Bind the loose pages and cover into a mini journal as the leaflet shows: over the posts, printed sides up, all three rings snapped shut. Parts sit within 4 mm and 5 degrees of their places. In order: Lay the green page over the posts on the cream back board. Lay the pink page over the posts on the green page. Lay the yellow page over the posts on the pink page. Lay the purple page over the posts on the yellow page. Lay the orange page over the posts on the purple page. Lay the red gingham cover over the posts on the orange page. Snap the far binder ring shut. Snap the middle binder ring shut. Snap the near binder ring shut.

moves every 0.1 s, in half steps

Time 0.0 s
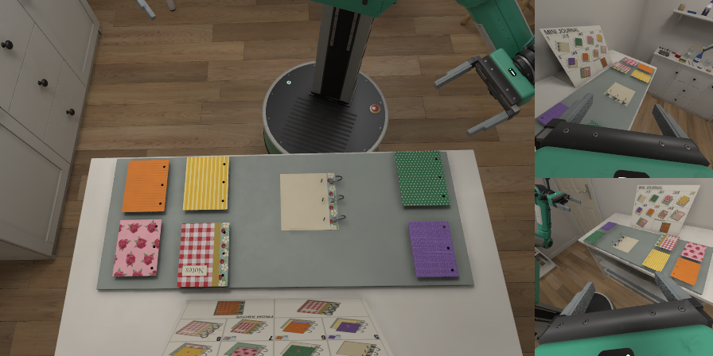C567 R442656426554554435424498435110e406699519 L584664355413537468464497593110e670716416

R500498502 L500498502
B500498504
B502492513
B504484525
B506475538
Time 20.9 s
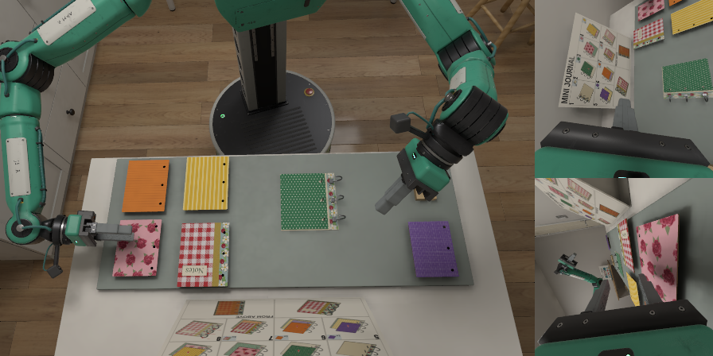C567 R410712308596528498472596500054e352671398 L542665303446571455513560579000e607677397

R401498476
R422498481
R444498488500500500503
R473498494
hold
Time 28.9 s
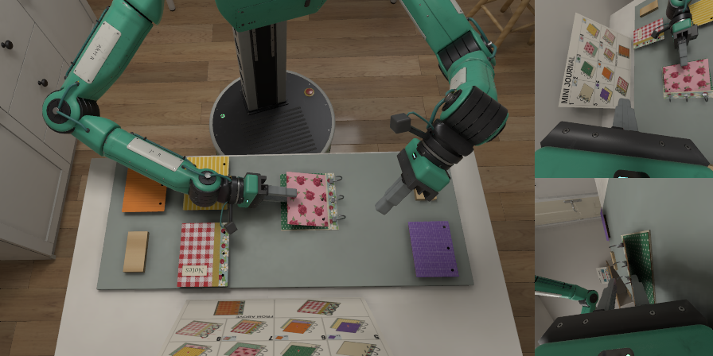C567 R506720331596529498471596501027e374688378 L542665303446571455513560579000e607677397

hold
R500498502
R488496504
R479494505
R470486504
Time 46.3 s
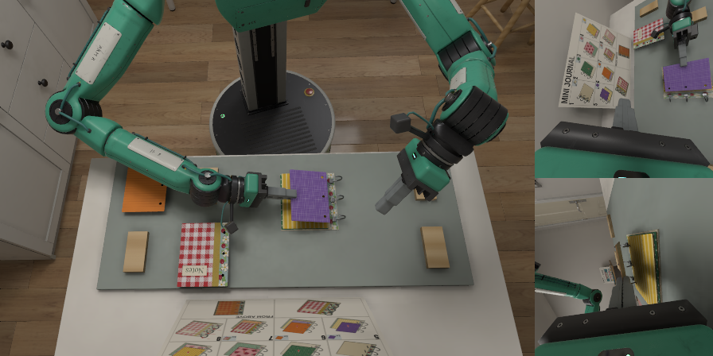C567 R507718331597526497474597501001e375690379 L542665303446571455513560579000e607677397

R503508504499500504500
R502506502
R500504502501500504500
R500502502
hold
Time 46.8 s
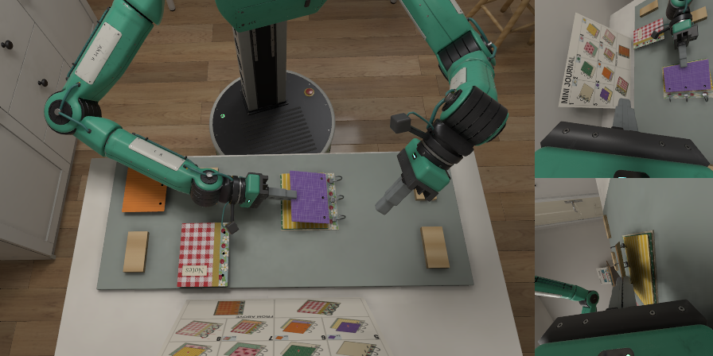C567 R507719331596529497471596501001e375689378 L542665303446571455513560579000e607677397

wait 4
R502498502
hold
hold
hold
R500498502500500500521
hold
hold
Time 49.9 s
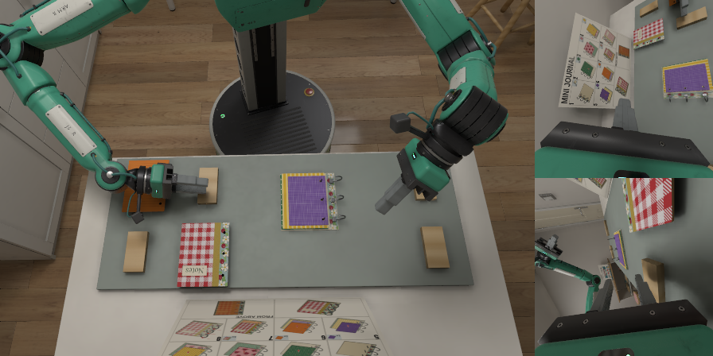C567 R452715337596527497473596501041e345664409 L542665303445571455513560579000e607677397

R394496520
R391496518500500500503
R392496520
R392496520500498500500
R393494518
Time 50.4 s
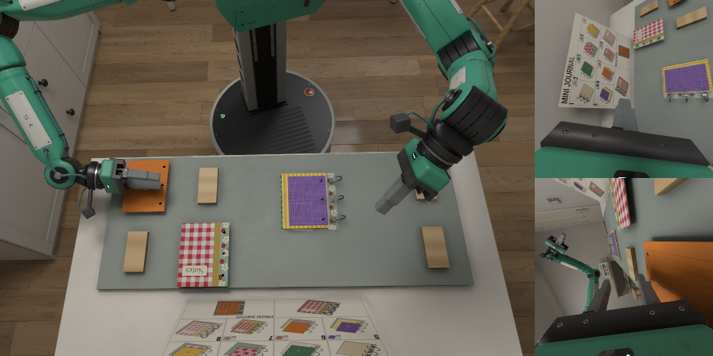C567 R420714342596527497473596500049e341646416 L542665303445571455513560579000e607677397

R394496520500498500505
R394496520
R406496518
R423496515
R453498511
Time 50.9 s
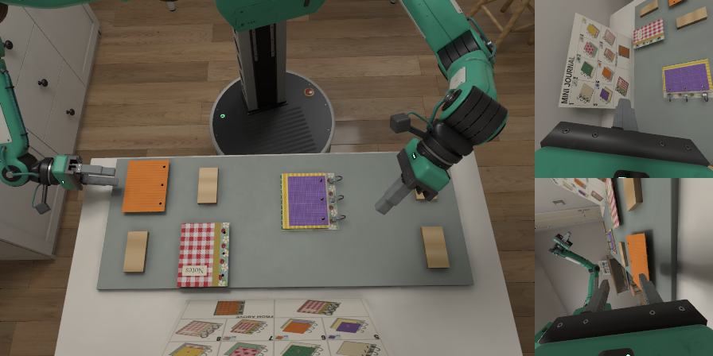C567 R394713345596527498473596500054e341638418 L542665303446571455513560579000e607677397

R482500505
hold
R502498502
hold
R506502501
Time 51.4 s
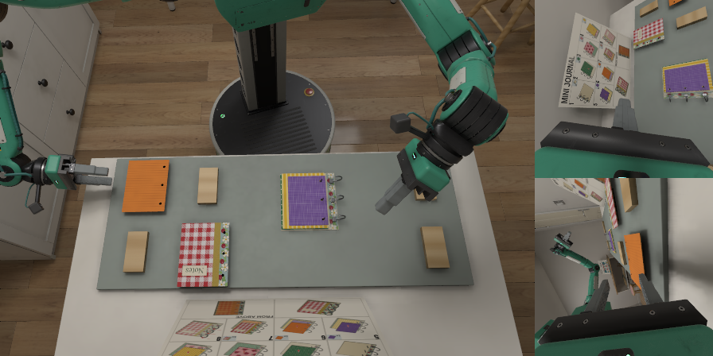C567 R391713345596527498473596500054e341639418 L542665303446571455513560579000e607677397

R516514500
R524522498
R526524498
R526522500
R523516503
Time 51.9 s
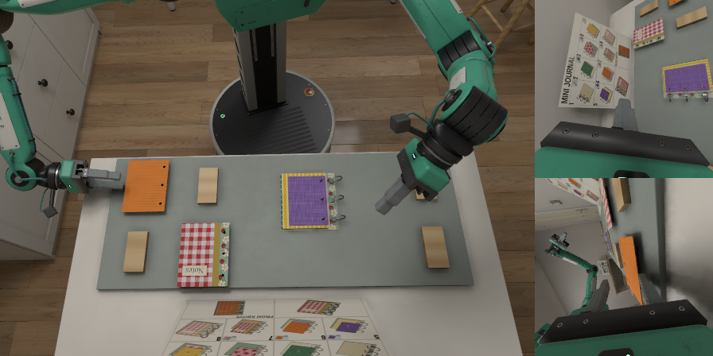C567 R397720344596527498473596500054e341644417 L542665303446571455513560579000e607677397

R521510503500500500500
R525504502
R524500500
R518498501
R510496502
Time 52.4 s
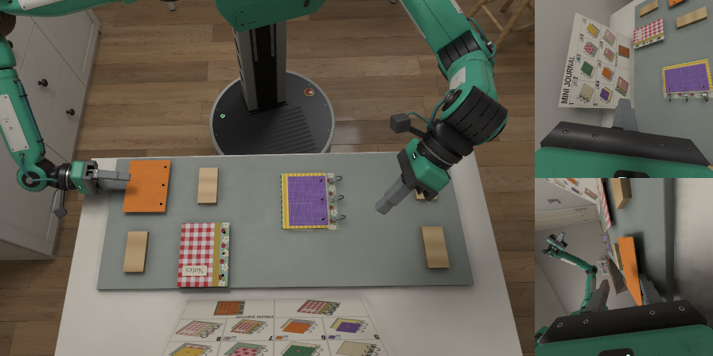C567 R402721345596527498473596501055e341646416 L542665303446571455513560579000e607677397

hold
R502498502
R502498502500500500460
R500498502500500500460
R500498502500500500460
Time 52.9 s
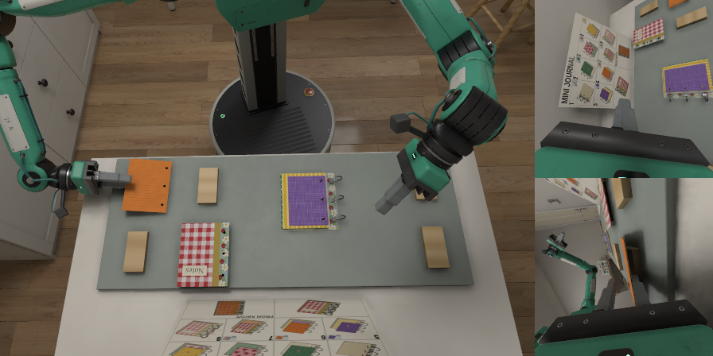C567 R402721344596527498473596501029e341646416 L542665303446571455513560579000e607677397

R501498504500500500471
hold
hold
hold
hold
R502482502
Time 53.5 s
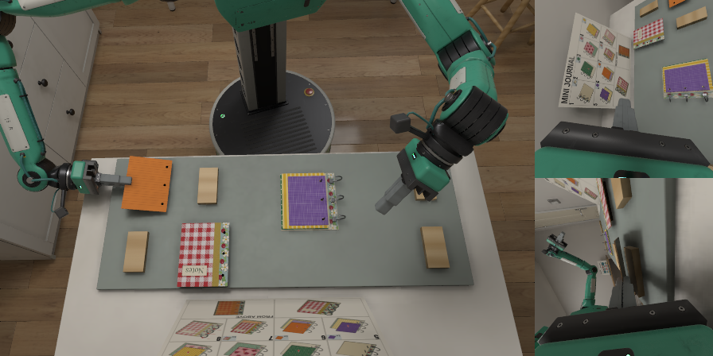C567 R402721345596527498473596501001e341646416 L542665303446571455513560579000e607677397

R508466501
R534458497
R566460492
R587470489
R597480488
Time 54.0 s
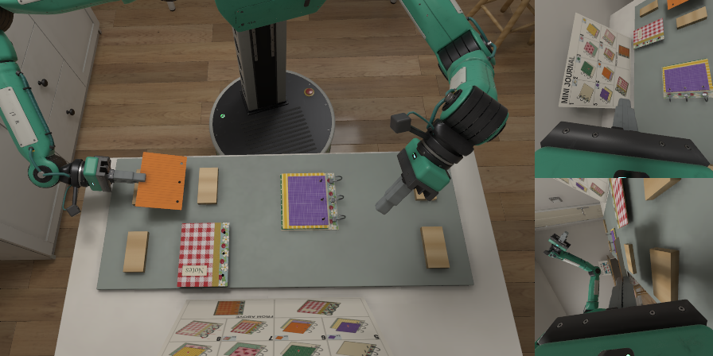C567 R417712343596527499473596501001e341643417 L542665303446571455513560579000e607677397

R601486487
R603492487
R603496487
R603498487
R603498487
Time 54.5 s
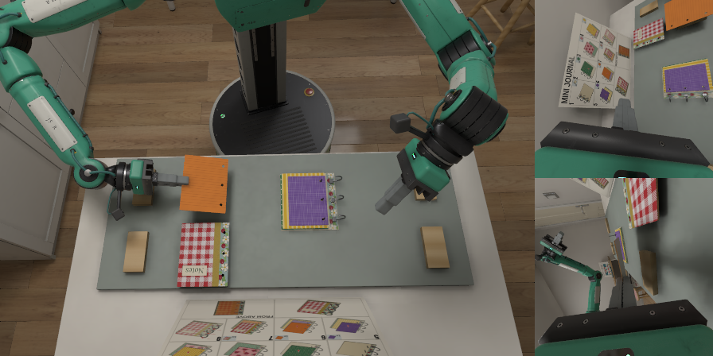C567 R442711339596527499473596501001e343658412 L542665303446571455513560579000e607677397

R603496487e524566460
R601496489e530566457
R601498487e535564452
R603500489
R603498487
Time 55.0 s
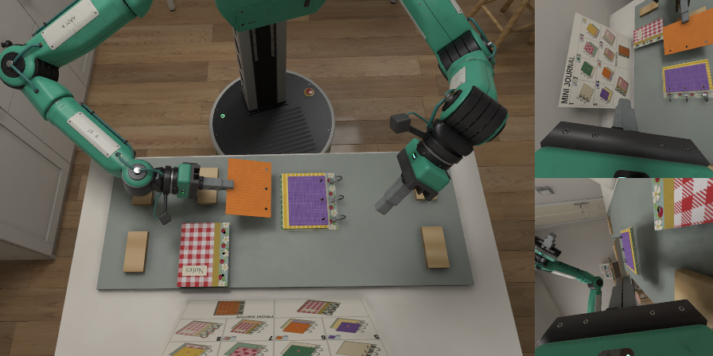C567 R472711336596527498473596501001e352675400 L542665303446571455513560579000e607677397

R603498487
R603498487
R599500487
R598502490
R580506492498502498500
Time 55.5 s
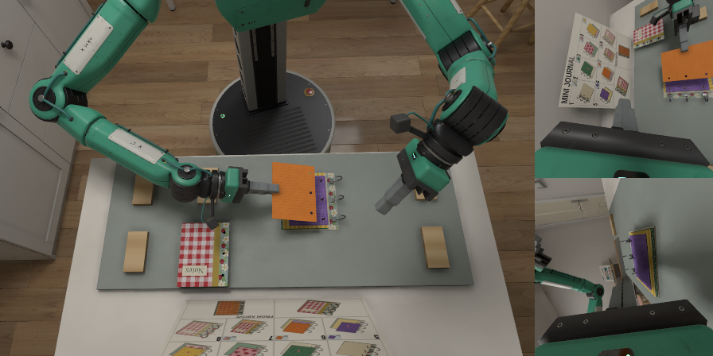C567 R496712332596527498473596501001e367686385 L542665303446571455513560579000e607677397

R554508496
R528506498
hold
hold
hold
R502502502502498500500
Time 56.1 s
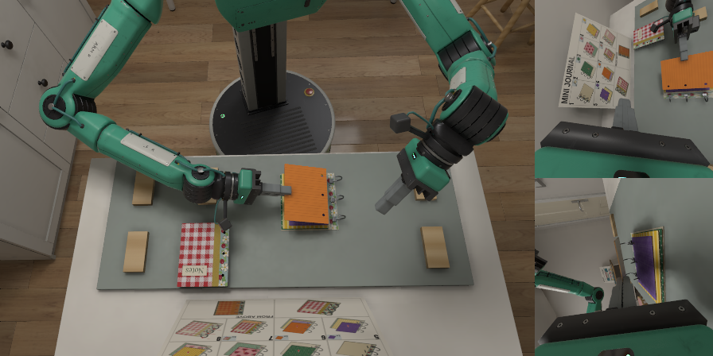C567 R504713331597526497474597500001e372688381 L542665303446571455513560579000e607677397

R504506501
R506506501502496500500
R504506501
R502506502502498500500
R501508504
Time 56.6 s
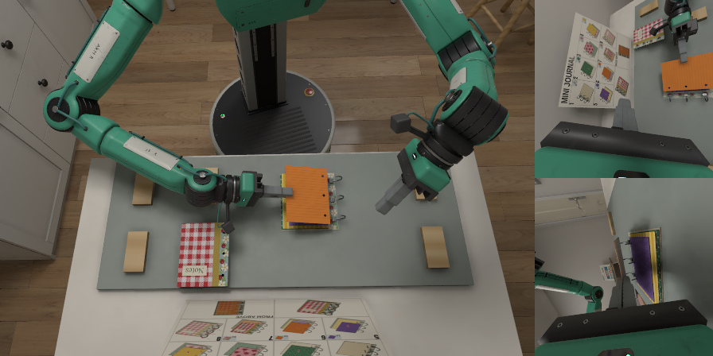C567 R505715331597526500474597502001e374690380 L542665303446571455513560579000e607677397

R500508502
R502506502
R502506502
R500508502
R500508502
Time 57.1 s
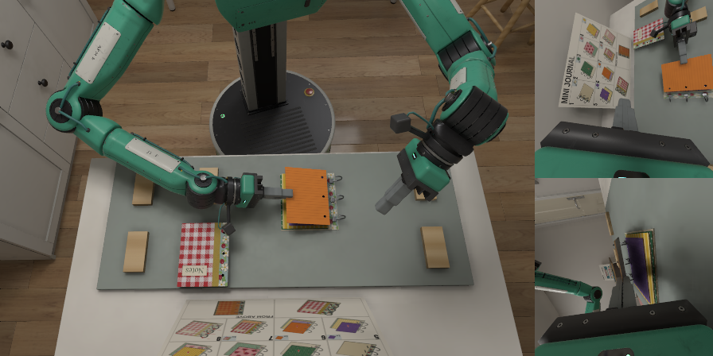C567 R505718331597525501475597502001e374692381 L542665303446571455513560579000e607677397

R500506502
hold
R501500504
hold
hold
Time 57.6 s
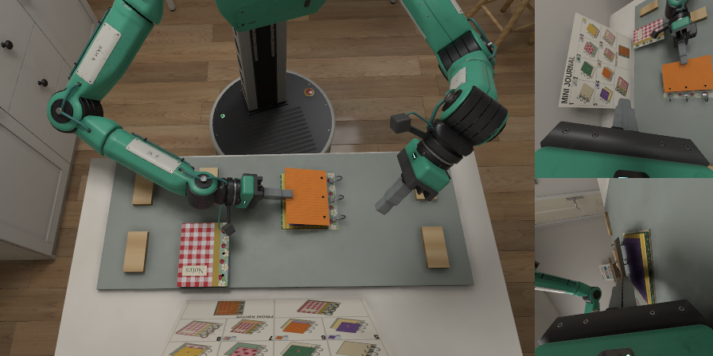C567 R505719331597525501475597502001e374692381 L542665303446571455513560579000e607677397

R502498502500500502521
hold
hold
hold
R500498502498500500506
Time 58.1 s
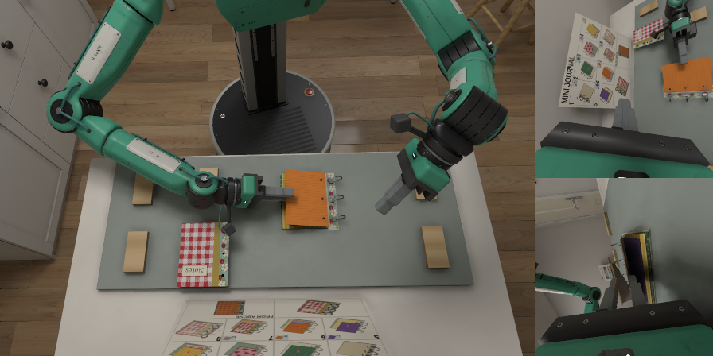C567 R505719331597526501474596502021e374692381 L542665303446571455513560579000e607677397

R502498502
R506498501500500500505
hold
R500496502
R488496504
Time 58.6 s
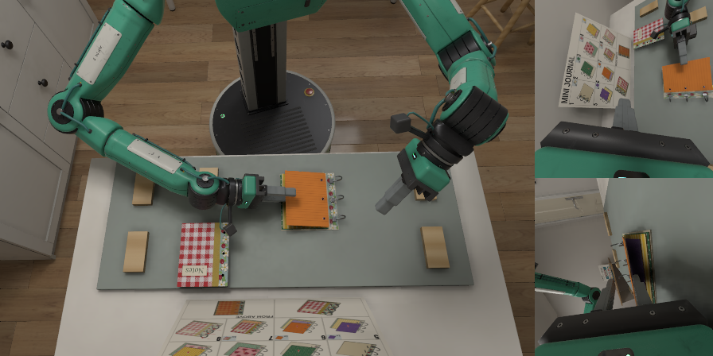C567 R505719331597526501474596502033e375692380 L542665303445571455513560579000e607677397

R479494505
R470486504
R464478501500500500505
R447480486498500500500
R429488470498500502509
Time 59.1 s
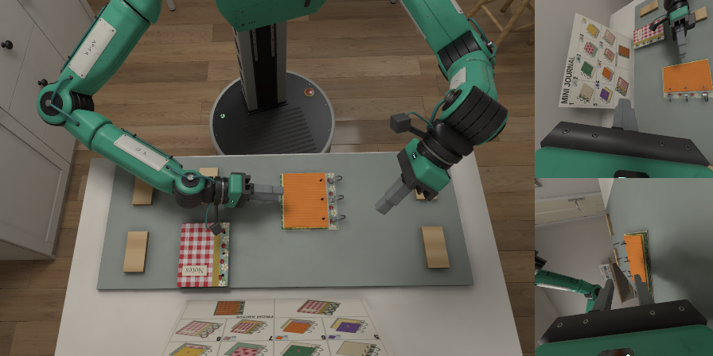C567 R496716330596526500474596501038e369689385 L542665303445571455513560579000e607677397

R413490460
R405490458498500502507
R400490456498500502500
R400490456501500504507
R402490456e485474506
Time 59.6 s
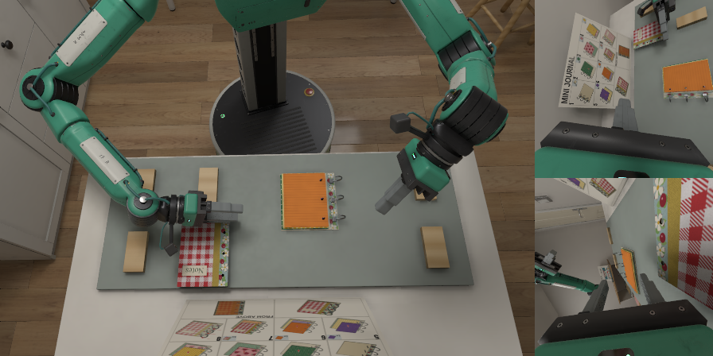C567 R470713318596529500471596501059e361683390 L542665303446571455513560579000e607677397

R402490456498502502507
R400488454499502504500
R402490456499500504507
R405488458
R407490459500500502504
